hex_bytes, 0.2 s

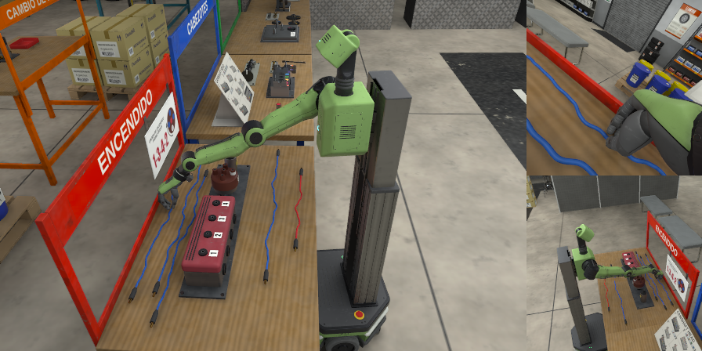R -429 1124 1333, 0 99 -13, -99 -2 -15, 3, tips 15 38 124, 21 56 125, 4 56 125, -13 54 122. Base. Camera 1149, -2 59 81, 100 3 0

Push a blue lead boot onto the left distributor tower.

800800800800800800F5980080080080080080080080080080080D7FE800800800
